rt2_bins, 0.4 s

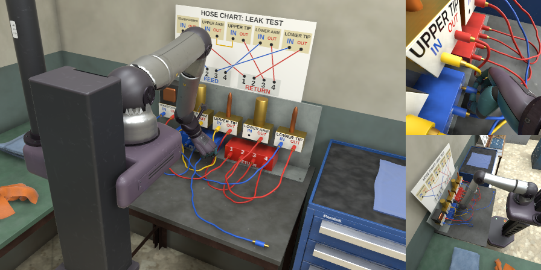R 637 50 25, 45 25 -86, -6 -95 -31, 3, tips 17 33 107, 18 58 108, 7 45 62, -10 44 55, -22 43 50. Base. Camera -553 -469 802, 80 36 -47, 44 -90 5

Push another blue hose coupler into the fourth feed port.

0 130 128 129 128 128 128 255 128 132 125 129 125 126 128 128 129 128 128 128 128 127 129 128 128 128
